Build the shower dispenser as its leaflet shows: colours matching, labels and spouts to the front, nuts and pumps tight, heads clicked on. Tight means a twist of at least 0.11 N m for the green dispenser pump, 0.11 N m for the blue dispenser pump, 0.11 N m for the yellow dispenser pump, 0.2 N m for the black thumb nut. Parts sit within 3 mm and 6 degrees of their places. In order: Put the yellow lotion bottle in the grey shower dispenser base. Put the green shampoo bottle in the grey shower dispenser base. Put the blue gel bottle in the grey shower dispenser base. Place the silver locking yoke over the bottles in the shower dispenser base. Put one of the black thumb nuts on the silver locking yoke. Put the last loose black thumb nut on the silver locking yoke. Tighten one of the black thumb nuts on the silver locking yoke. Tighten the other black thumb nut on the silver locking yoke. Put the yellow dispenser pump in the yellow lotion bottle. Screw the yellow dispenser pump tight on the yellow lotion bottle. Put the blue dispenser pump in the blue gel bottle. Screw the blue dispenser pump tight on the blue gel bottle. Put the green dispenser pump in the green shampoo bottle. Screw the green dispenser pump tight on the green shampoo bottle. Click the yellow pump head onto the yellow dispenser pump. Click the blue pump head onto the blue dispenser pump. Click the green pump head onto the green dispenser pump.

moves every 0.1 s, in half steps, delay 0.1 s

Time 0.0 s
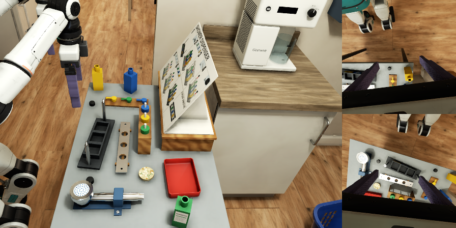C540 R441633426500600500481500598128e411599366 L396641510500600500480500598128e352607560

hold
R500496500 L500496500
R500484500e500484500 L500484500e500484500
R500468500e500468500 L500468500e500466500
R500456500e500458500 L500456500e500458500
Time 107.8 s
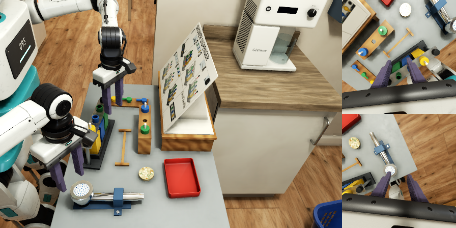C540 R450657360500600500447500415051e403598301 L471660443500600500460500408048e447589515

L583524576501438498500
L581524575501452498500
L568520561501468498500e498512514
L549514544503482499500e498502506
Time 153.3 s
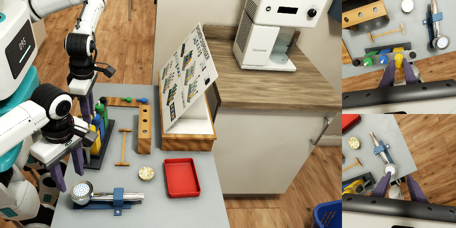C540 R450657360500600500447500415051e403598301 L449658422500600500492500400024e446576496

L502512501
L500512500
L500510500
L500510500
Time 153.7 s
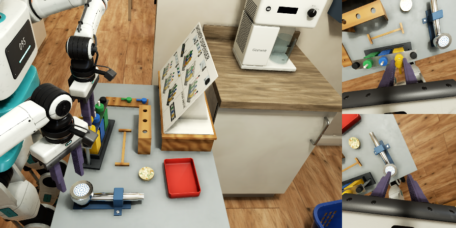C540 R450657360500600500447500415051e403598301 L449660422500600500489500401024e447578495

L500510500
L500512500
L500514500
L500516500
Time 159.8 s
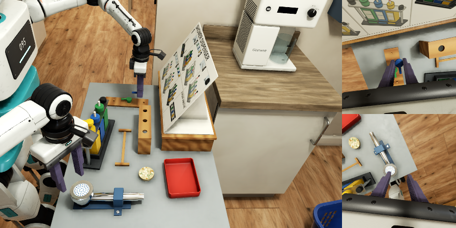C540 R450657360500600500447500415051e404598301 L484680491501600500500500400024e434593544

L445448414
L445448414499502502500
L444450416499504502500
L444450416499504502500e517464455
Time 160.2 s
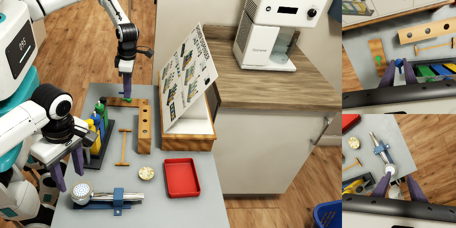C540 R449657360500600500447500415051e404598301 L472668471500600500497500400024e437586536

L445448414500504500500e515458448
L445448414500504500500e515464443
L445450414e514468441
L446454417499502502500e512468436
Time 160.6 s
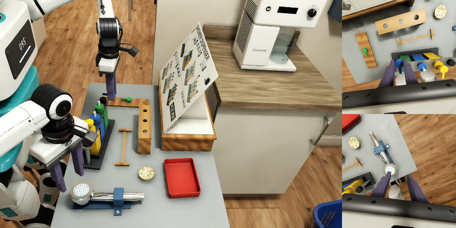C540 R450657360500600500447500415051e404598301 L458655450501600500495500400024e441577523

L450468423e511474437
L457488432e511486444
L473516456497502501500e510502461
L487534479
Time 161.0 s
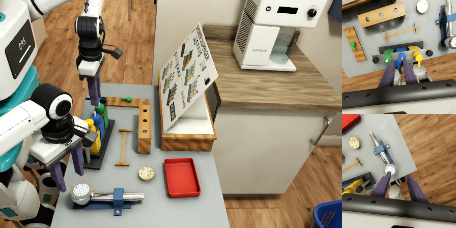C540 R449657360500600500447500415051e404598301 L451654438500600501493501400024e443574511

L496526494
hold
hold
L500500500
L500502500
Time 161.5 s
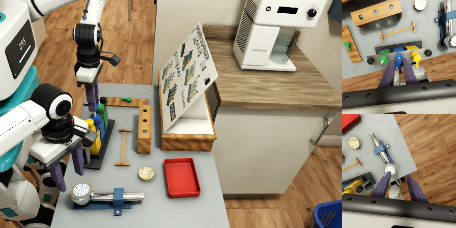C540 R450657360500600500447500415051e403598301 L450657437500600500493500400024e444575511

L500506500
L501512498
L501512498
L500510500501502498500
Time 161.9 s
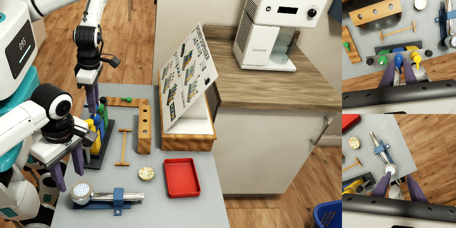C540 R450657360500600500447500415051e403598301 L450659437500600500493500400024e445576510

L499510502
L500510500500500500500
L502510501
L500512500
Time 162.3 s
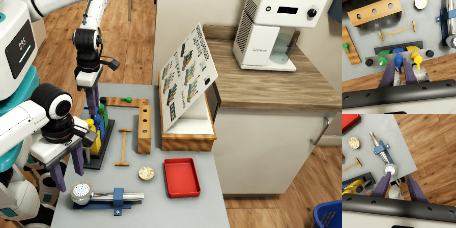C540 R449657360500600500447500415051e403598301 L450661437500600500492500400024e445577510

L500514500
L500516500
L500518500
L500518500
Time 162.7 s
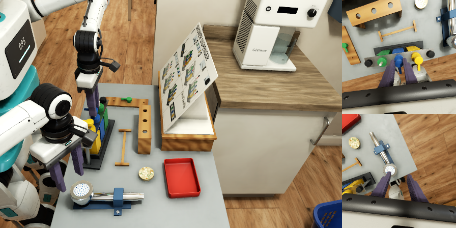C540 R449657360501600500447500415051e403598301 L450663437500600500492500400024e445578510

L500514500
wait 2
L500508500
L500502500
L500498500
L502496501
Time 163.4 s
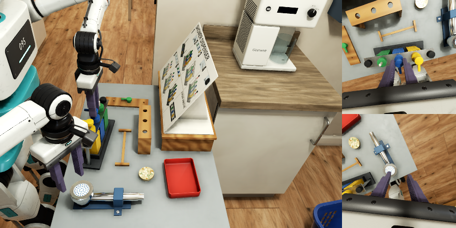C540 R449657360500600500447500415051e403598301 L450663437500600500492500400024e445578510

L502494501
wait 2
L500496500500500500515
L500496500500500500512
hold
